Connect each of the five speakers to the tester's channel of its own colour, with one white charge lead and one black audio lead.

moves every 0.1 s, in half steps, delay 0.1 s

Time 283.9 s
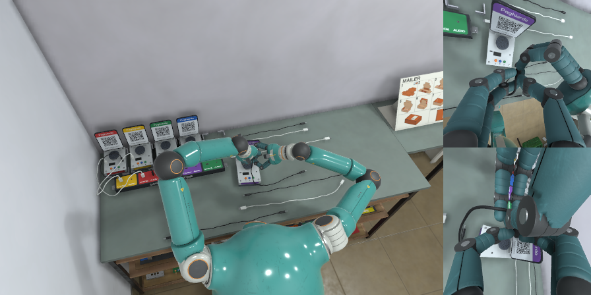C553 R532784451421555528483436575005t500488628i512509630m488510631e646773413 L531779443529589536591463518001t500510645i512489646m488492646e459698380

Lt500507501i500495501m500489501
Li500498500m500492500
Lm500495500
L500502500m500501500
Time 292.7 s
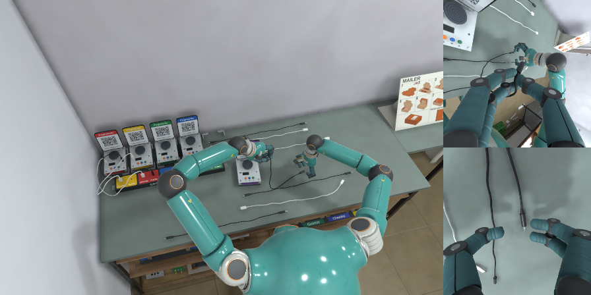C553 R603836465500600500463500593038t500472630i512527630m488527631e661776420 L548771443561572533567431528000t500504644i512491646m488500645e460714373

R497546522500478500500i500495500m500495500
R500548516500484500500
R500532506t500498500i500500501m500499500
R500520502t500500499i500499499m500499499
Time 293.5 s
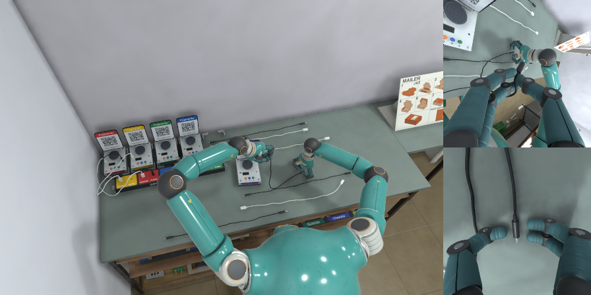C553 R602846469500600501453499588027t500477628i512521629m488521630e658780420 L548771442561572533567431528000t500504644i512491646m488500645e460714373

Rt500508497i500493498m500493498
Ri500495499
Rt500503500i500497500m500497500
Ri500498501m500498501
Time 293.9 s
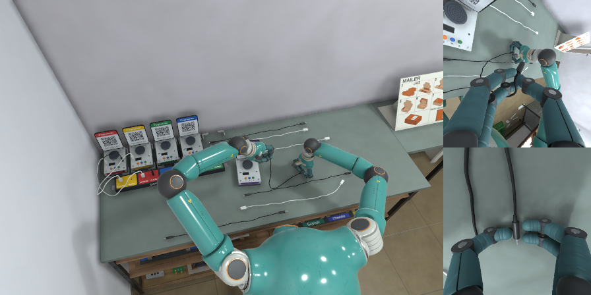C553 R602846469500600500453500588013t500485626i512515627m488515628e658780420 L548771443561572533567431528000t500504644i512491646m488500645e460714373

Rt500501501i500498501m500498501
Ri500498501m500498501
Rt500502500i500497501m500497501
hold
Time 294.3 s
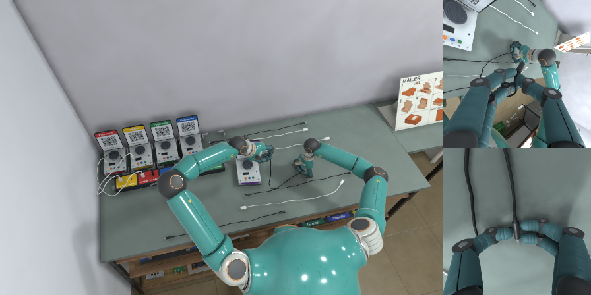C553 R602846469500600501453500588010t500486627i512513628m488513628e658780420 L548771442561572533567431528000t500504644i512491646m488500645e460714373

Rt500502500
Rt500502500i500498500m500498500
Rm500497500
Rt500502500i500498501
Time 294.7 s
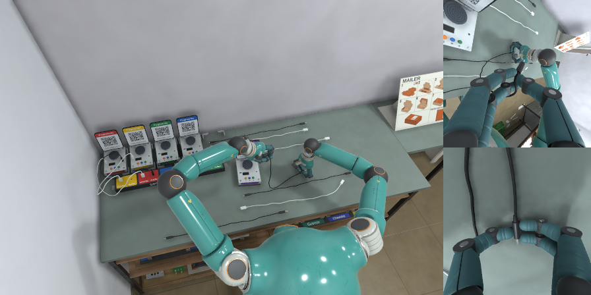C553 R602846469500600501453499588008t500487627i512511628m488512628e658780420 L548771443561572533567431528000t500504644i512491646m488500645e460714373

hold
Rt500503499i500498500
R502506498t500503499i500497500m500497500
hold
hold
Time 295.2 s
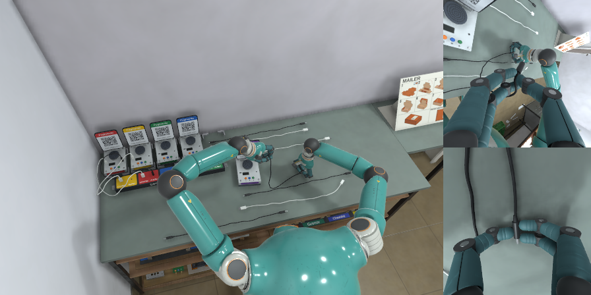C553 R602846469500600501453499588007t500487627i512511629m488511629e658780420 L548771442561572533567431528000t500504644i512491646m488500645e460714373

R502504498t500503499
hold
Rt500504499m500497499
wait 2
R494480494 L482496504
R484452490500500502500 L460490507498498500500
R472426485506498514500i500496499m500496499 L442486508
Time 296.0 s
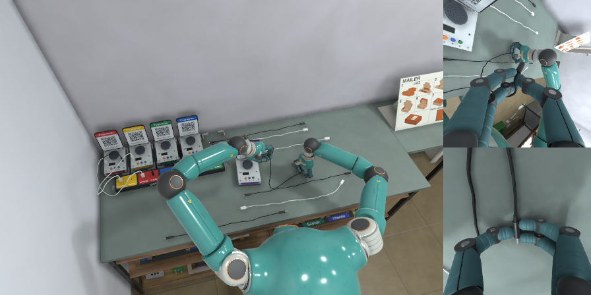C553 R602845468500600500453500588006t500487628i512511630m488511629e658780421 L547771443561572533567431528000t500504644i512491646m488500645e459714373

R465416479509498528500 L434486510
R463414477511500534500 L430484512
R461414477511500534500 L430484512e471514475
R459416477511498534500 L428484512e477510477
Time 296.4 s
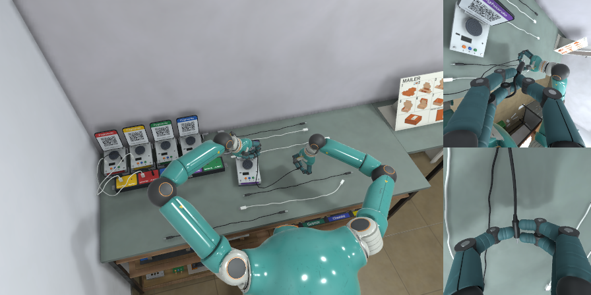C553 R594827464483598507453486587006t500487628i512510630m488511630e665774418 L533768445561572533566431529000t500504644i512491646m488500645e451719368

R459418477511498534500 L428484512
R457418477511498536500 L430484512
R457418477511498536500 L430484512
R457420475511498534500 L428484512
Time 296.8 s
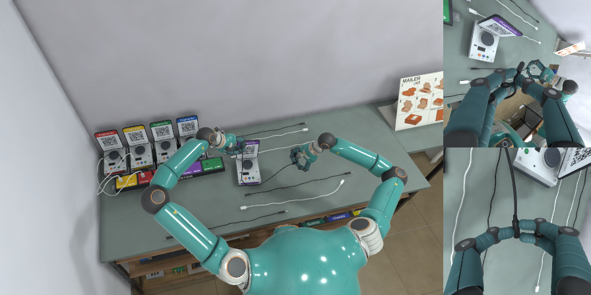C553 R584808459458589515459466584006t500487629i512510630m488510630e672770414 L517764448561572533566431529000t500504644i512491646m488500645e446721363

R455418477513498534500 L428484512
R453420477513500534500 L430484512
R455422477511500536500 L430484514498500500500
R455422477511498536500 L430484514e498502496
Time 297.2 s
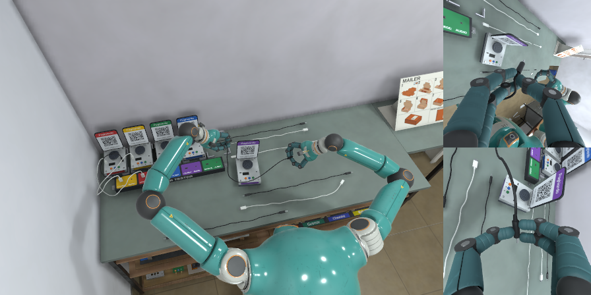C553 R572787454434571524471446579006t500487629i512510630m488510630e676768410 L499760451561572533566431529000t500504644i512491646m488500645e442725361

R455424477511498532500 L432484512
R460436481509500520500t500505498i500496498m500495498 L444486509
R470454485504500510500 L460494507
R484474494 L480496505
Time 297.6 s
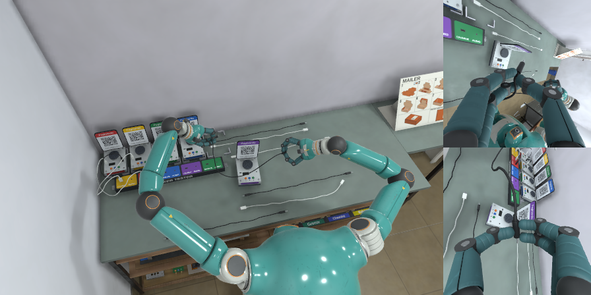C553 R564773449422556528481436575006t500487629i512510630m488510630e675768411 L487757453561572532566431529000t500504644i512491646m488500645e442725361

hold
hold
hold
hold
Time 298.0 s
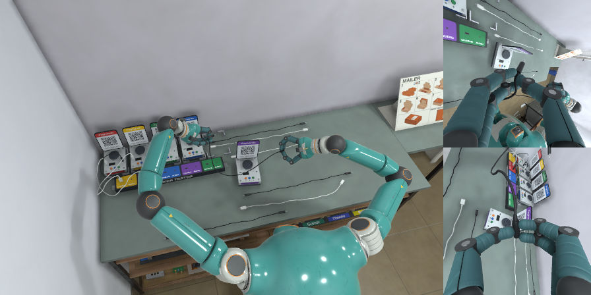C553 R562769448421555528482436575005t500488629i512510630m488510630e673767413 L484756453561572532566431529000t500504644i512491646m488500645e442726361

Re504490498
Re512470492
R500500498e516456488
R500500498e512452488
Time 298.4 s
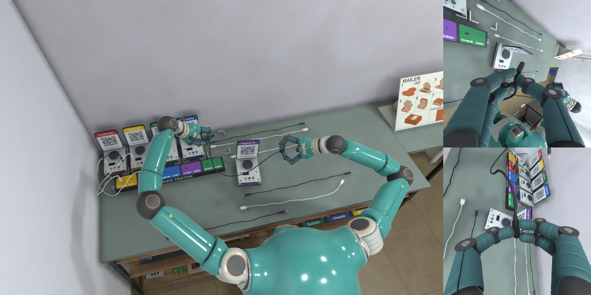C553 R562769449421555528482436575005t500488629i512510630m488510630e675764412 L484756453561572532566431529000t500504644i512491646m488500645e442726361

Re510454488
Re508454488
Re508458488 L500500500
Re504462490
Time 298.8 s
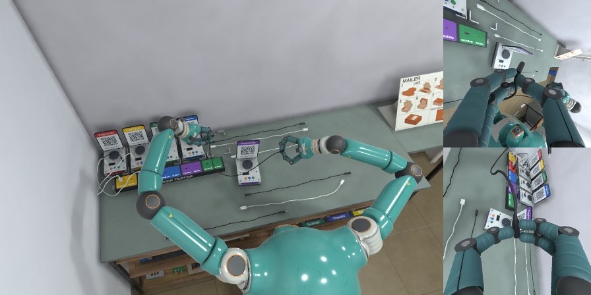C553 R562769448421554528482436575005t500488629i512510630m488510630e677754409 L484756453561572532566431529000t500504644i512491646m488500645e442725361

hold
hold
hold
hold
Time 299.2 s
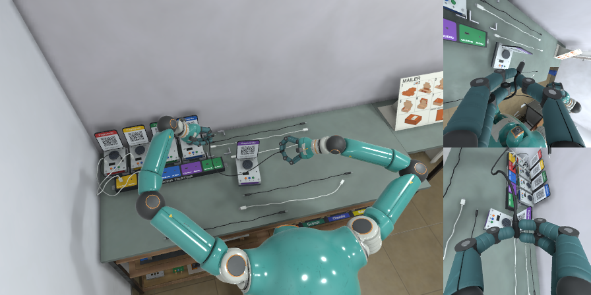C553 R562769448421554528483436575005t500488629i512510630m488510630e678749408 L484756453561572532566431529000t500504644i512491646m488500645e442725361

hold
hold
Le494516502
Le490528504
Le490530506
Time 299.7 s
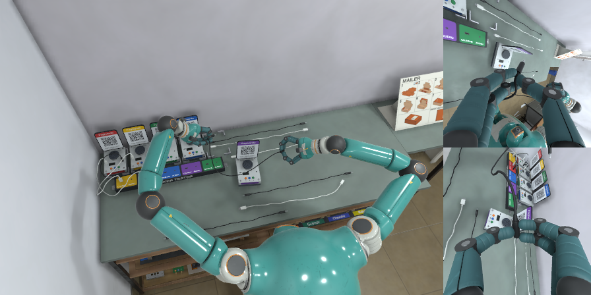C553 R562769448421554528482436575005t500488629i512510630m488510630e678749408 L484756453561572532566431529000t500504644i512491646m488500645e442727361

Le492526506
Le492528508
Re498504502 Le494532510
Le496530510
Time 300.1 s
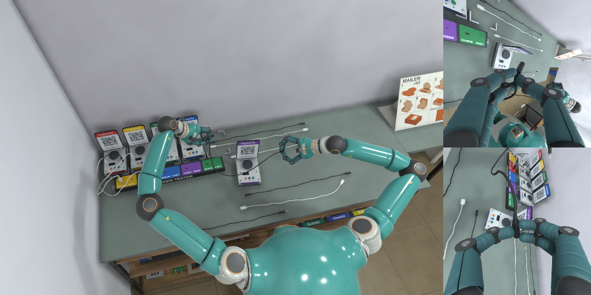C553 R562769448421554528482436575005t500488629i512510630m488510630e677749408 L484756453561572532566431529000t500504644i512491646m488500645e440733363

Le496532508
Re500494498 Le496534510
Le500532514
hold
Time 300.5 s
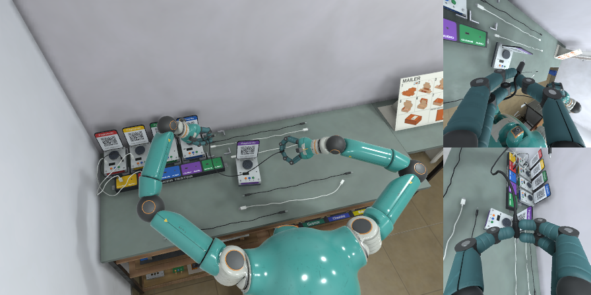C553 R562769448421554528482436575005t500488629i512510630m488510630e677749408 L484756453561572532566431529000t500504644i512491646m488500645e439740365

hold
L500502502500498500500
hold
L500500500
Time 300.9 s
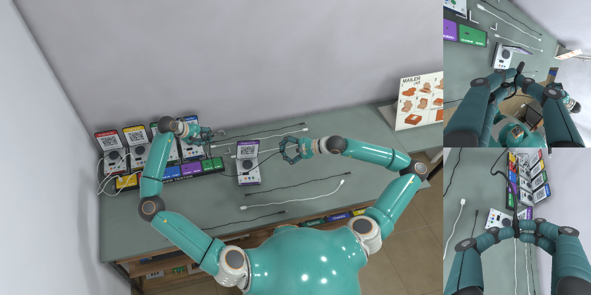C553 R562769448421554528482436575005t500488629i512510630m488510630e678748408 L484756453561572533566431529000t500504644i512491646m488500645e439742366

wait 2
B500501499
B500504497
B499508495
B499512492
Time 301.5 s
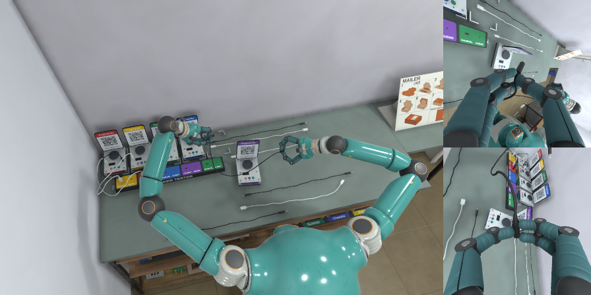C553 R562769448421554528483436575005t500488629i512510630m488510630e677748406 L484756454561572533566431529000t500504644i512491646m488500645e438742367

B499516489
B499520486
Rt500504498i500495497 B499523484
B498526482
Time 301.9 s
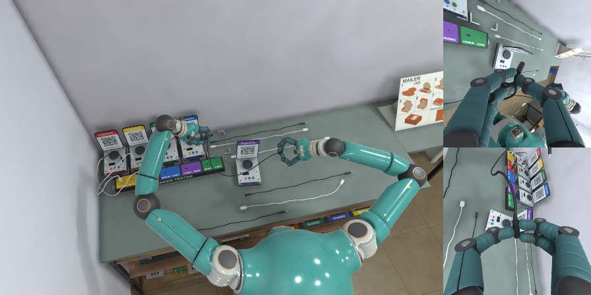C553 R559769446422554531486436575005t500488629i512510630m488510630e672748400 L482756454562572530567431527000t500504644i512491646m488500645e432742370

B498529480
B498531478
B498533476
B498535475
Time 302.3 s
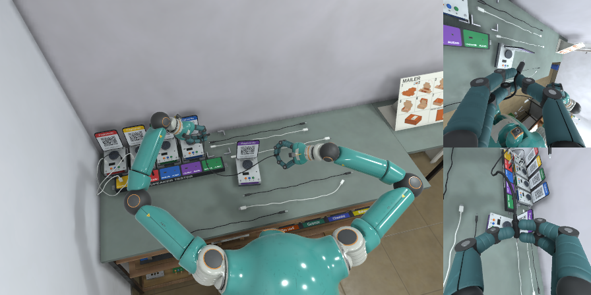C553 R555769443424554535490436576005t500487629i512510630m488510630e666748392 L478756455564572527569431523000t500504644i512491646m488500645e425742373

B498536475
B498537474
B498538474
B498538473
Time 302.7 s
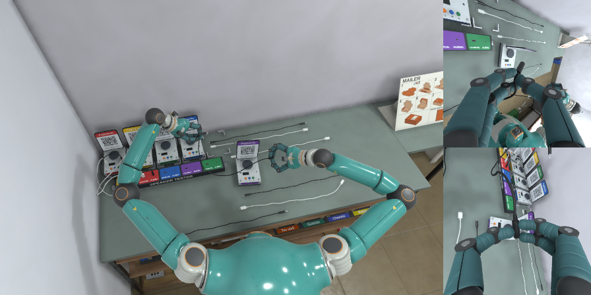C553 R549769439427554541496436577005t500487629i512510630m488510630e656748379 L473756458565572522570431517000t500504644i512491646m488500645e414742380

B498538474
B498537474
B498535475
B499533476
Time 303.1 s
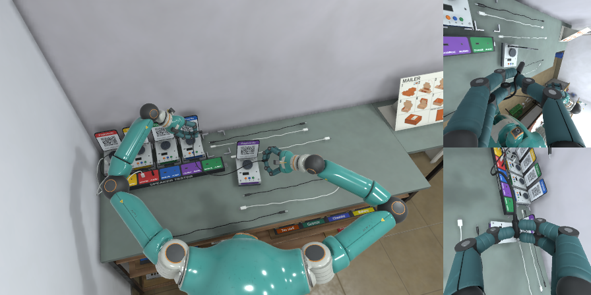C553 R542769436430554547502436577005t500487629i512510630m488510630e644748367 L468756460567572516572431512000t500504644i512491646m488500645e403742387

B499532478
B498530479
B498527481
B498524483
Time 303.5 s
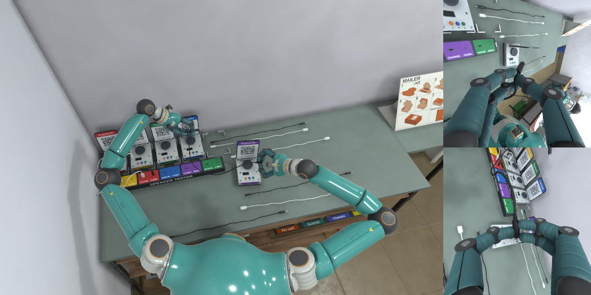C553 R536769434434554552508436576005t500487629i512510630m488510630e631748356 L464756464568572511572431506000t500504644i512491646m488500645e393742397

B499521486
B499517488
B499513491
B499509493
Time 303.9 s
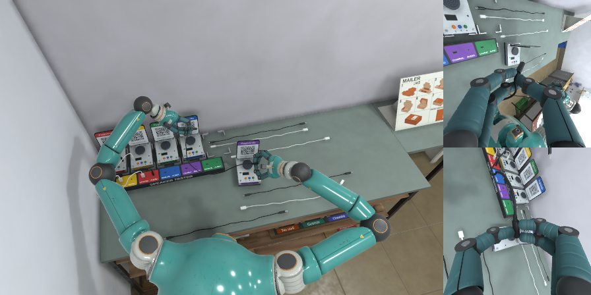C553 R533769432436554555511436576005t500487629i512510630m488510630e626748352 L462756465569572509572431503000t500504644i512491646m488500645e389742400

B500505496
hold
hold
hold
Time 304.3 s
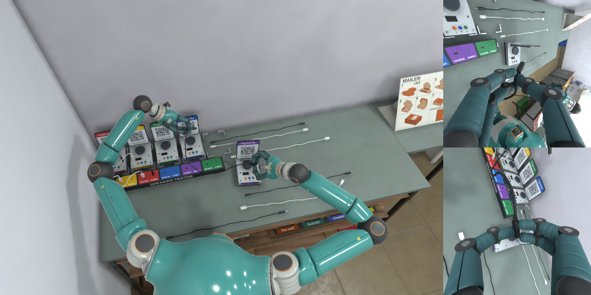C553 R532769432437554556512436576005t500487629i512510630m488510630e624748351 L462756466569572508572431502000t500504644i512491646m488500645e387742402

hold
hold
hold
hold
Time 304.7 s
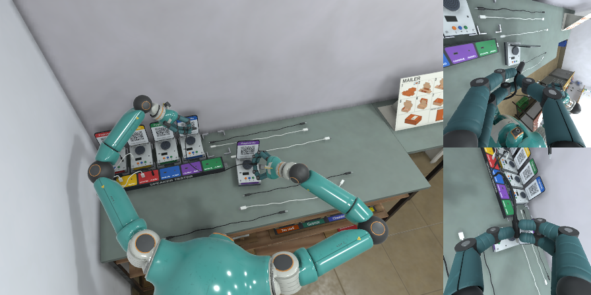C553 R532769432437554556512436576005t500487629i512510630m488510630e624748351 L462756466569572508572431502000t500504644i512491646m488500645e387742402

hold
R481504501 L486480503
R460510502 L471464509501502502500
R443516502 L456480514509508512500
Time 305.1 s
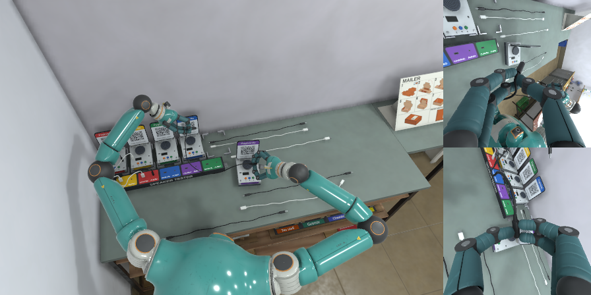C553 R530770432437554556512436576005t500487629i512510630m488510630e623749352 L461755466569572508572431502000t500504644i512491646m488500645e388742402

R432520502 L449510517517514522500
R426520502 L449526517519518527500
R426518502 L451532516519518527500
R427518504 L454536515517520528500
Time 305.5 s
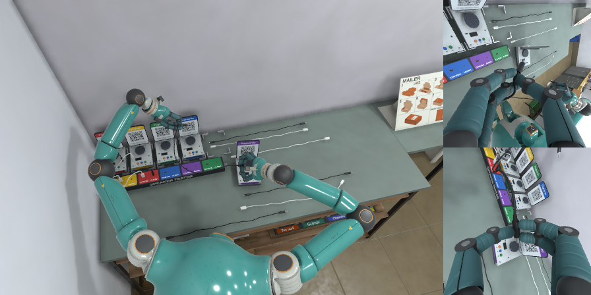C553 R516774433437555555512436576005t500487629i512510630m488510630e617752364 L450755469559580509581442489000t500504644i512491646m488500645e389739402

R427518504e452516559 L454538515515520529500
R427520504503500501500e448518556 L456538514515522529500
R428520501 L458540514515522529500
R428520501 L460544513513522529500
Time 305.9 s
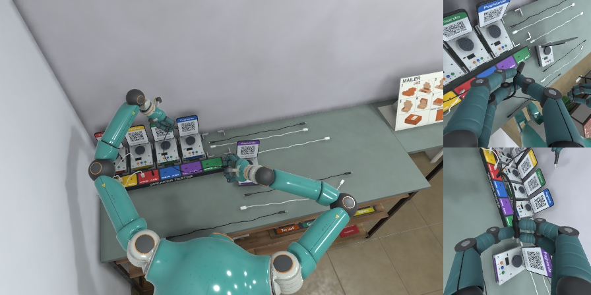C553 R500778434437554555512436576005t500487629i512510630m488510630e606756378 L440763473543590512587462469000t500504644i512491646m488500645e389739402

R426518502 L460540513511522530500
R426520502 L459544511509522531500
R428520501 L460546513509524531500
R429520503 L460544513507524529500
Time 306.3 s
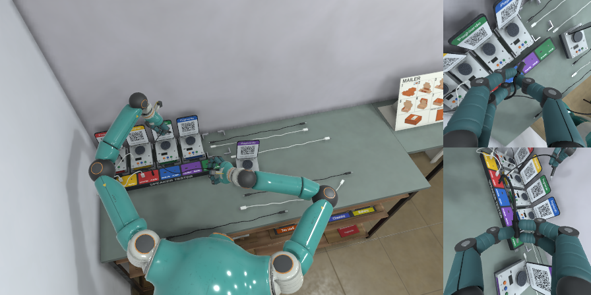C553 R483783434437554555512436576005t500487629i512510630m488510630e593762388 L430773476524596515587486452000t500504644i512491646m488500645e389741402

R427520504 L464544511505524530500
R426518502 L464546511505524530500
R428520501 L464546513504524528500
R428520501 L464546511502524529500
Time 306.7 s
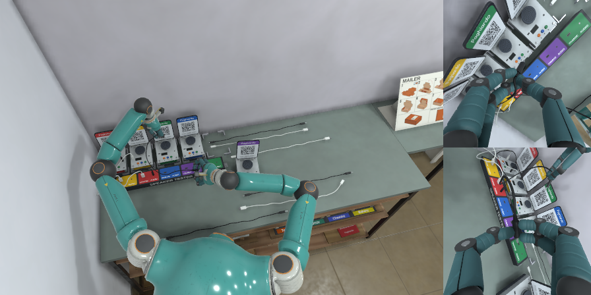C553 R467787435437554555511436576005t500487629i512510630m488510630e577766396 L421783479505598517577507436000t500504644i512491646m488500645e389743403

R428520501 L464548511500524530500
R428520501 L464548513499524530500
R427518504 L466548511497524531500
R427520504 L467550510496524529500
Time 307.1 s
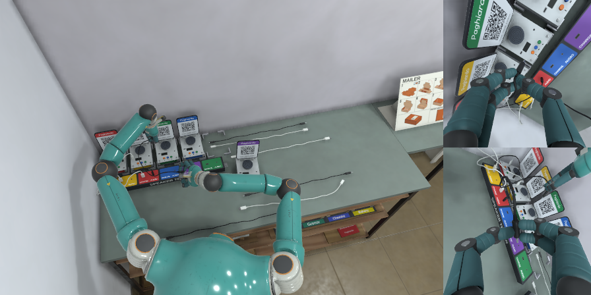C553 R449792435437554555511436576005t500487629i512510630m488510630e558770400 L412795482483597518558524422000t500504644i512491646m488500645e390747405

R428520501 L468550512494522530500
R428520501 L468550512494522530500
R430518503 L472552511493522528500
R442516500 L475552507494514519500
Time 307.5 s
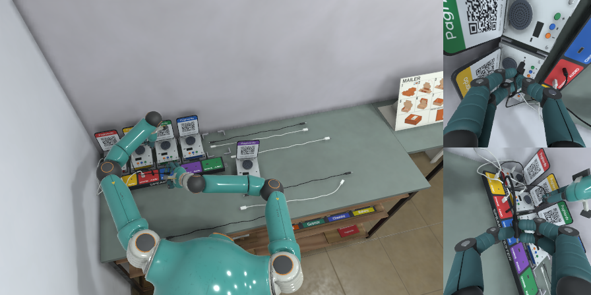C553 R433797436437554555511436576005t500487629i512510630m488510630e542772399 L404806484465592518537531412000t500504644i512491646m488500645e393751407

R460510500 L481544505497506510500
R479504501 L490526502
L498508501
hold
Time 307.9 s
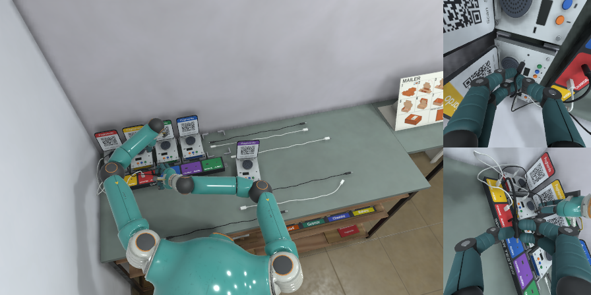C553 R425799437437554555512436576005t500487629i512510630m488510630e536772398 L400814485460590518530532410000t500504644i512491646m488500645e393754407

hold
L499514496503500501500
L495526493
L495526493501500502500
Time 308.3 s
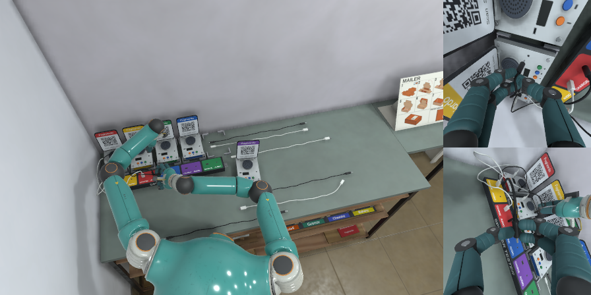C553 R425799437437554555512436576005t500487629i512510630m488510630e536772398 L401815485459589519530533410000t500504644i512491646m488500645e393754407

L499518498
L502514499
L500510500
hold
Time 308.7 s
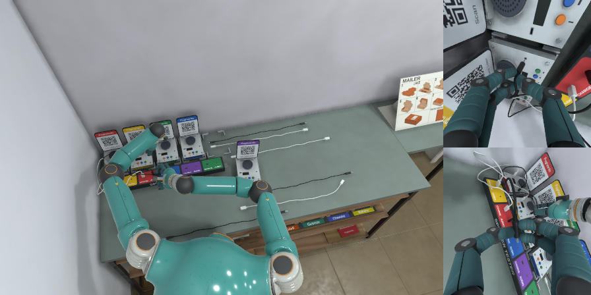C553 R425799437437554555512436576005t500487629i512510630m488510630e536772398 L400820484459589519530533411000t500504644i512491646m488500645e392756407

hold
hold
L498506501501500502500
L496512500
L496512500501500502500
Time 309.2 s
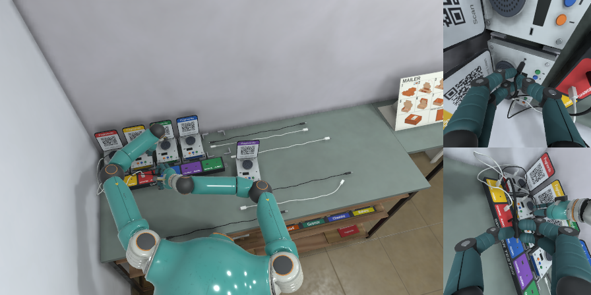C553 R425799437437554555512436576005t500487629i512510630m488510630e536772398 L400821484458589519530534411000t500504644i512491646m488500645e392757407

L498508501
L500512500
L500516500
L500514500
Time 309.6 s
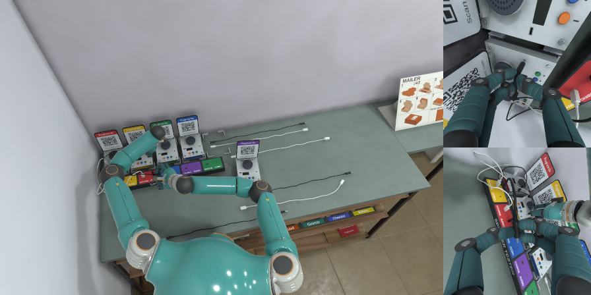C553 R425799437437554555512436576005t500487629i512510630m488510630e536772398 L399823484457588520529534411000t500504644i512491646m488500645e392758407

hold
hold
hold
L499508498
L499512498
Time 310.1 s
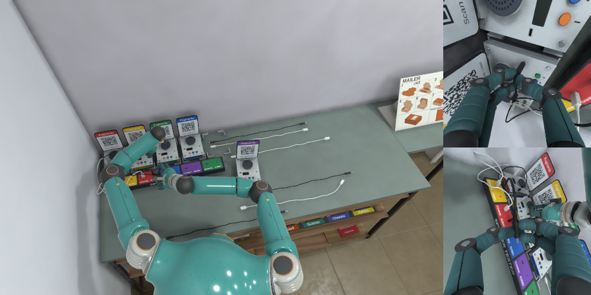C553 R425799437437554555512436576005t500487629i512510630m488510630e536772398 L399824484457588520529535411000t500504644i512491647m488500645e392758407

L499516498
L499518496
L499520496
L499522496i500518492
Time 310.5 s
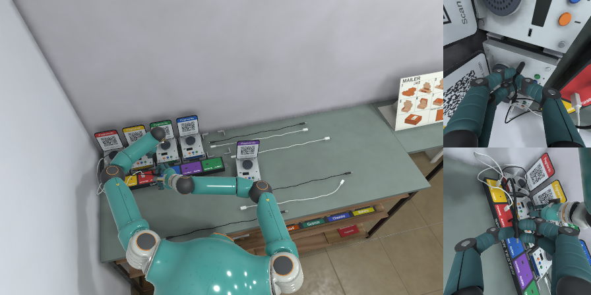C553 R426798436437554555512436576005t500487629i512510630m488510630e536772398 L399825484457588520530535411000t500503644i512490647m488500644e392759407

hold
Ri500496498m500495497
hold
hold
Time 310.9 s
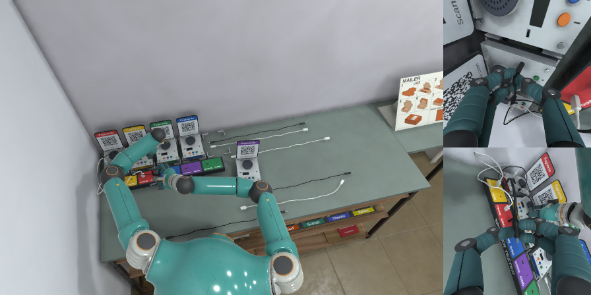C553 R426799436437554555512436576005t500487629i512510630m488510630e536772398 L399826484457588521530535411000t500503644i512490647m488500644e392759407

L500508500
L500504500
L500500500
L500496500
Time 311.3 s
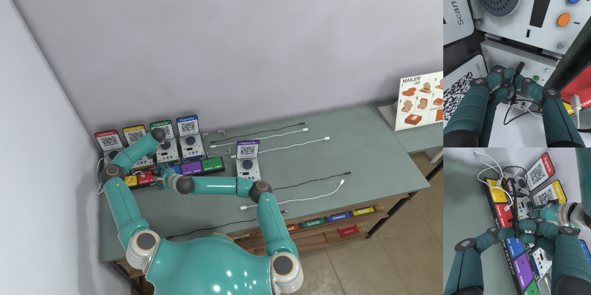C553 R425799436437554555512436576005t500487629i512510630m488510630e536772398 L399826484457588520530535411000t500503644i512490647m488501644e392759407

R500500500 Lt500483490
hold
hold
L502502499
L502506499t500483490i500517492m500511494
